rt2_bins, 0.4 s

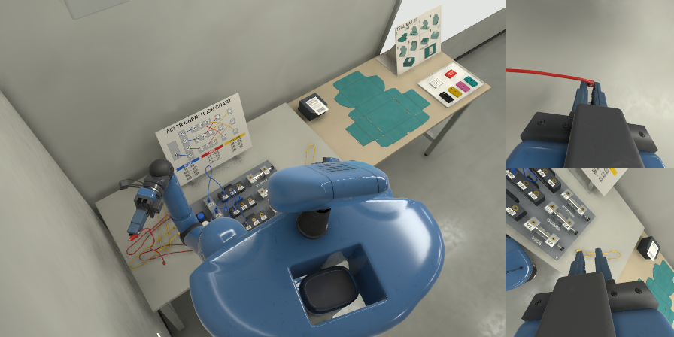R 434 -279 255, 60 30 -74, 79 -37 50, 22. L 223 449 581, -86 51 5, 2 -7 100, 12. Base. Camera -262 286 1586, 49 -20 -85, -32 -95 4

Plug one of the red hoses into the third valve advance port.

0 128 128 128 128 128 128 195 128 128 128 128 128 128 255 128 128 128
